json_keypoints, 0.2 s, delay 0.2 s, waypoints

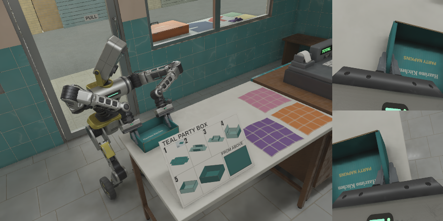R 461 -67 872, 55 -6 -83, -11 -99 0, 9. L 482 162 876, 59 -5 -81, -10 -99 -2, 9. Base. Camera 1429 -540 1732, -69 49 -54, 63 77 -10
{"right": {"points": [395.4, -59.6, 972.1, 463.1, -52.0, 872.3, 459.8, -81.3, 872.2]}, "left": {"points": [411.0, 167.8, 973.2, 480.1, 147.7, 876.0, 483.1, 176.7, 876.5]}, "base": [0.0, 0.0, 0.000]}

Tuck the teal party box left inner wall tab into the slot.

{"right": {"points": [395.4, -57.8, 960.2, 464.0, -51.6, 860.9, 460.8, -79.7, 861.0]}, "left": {"points": [410.7, 166.9, 973.4, 479.6, 147.3, 876.3, 482.7, 173.4, 876.8]}}
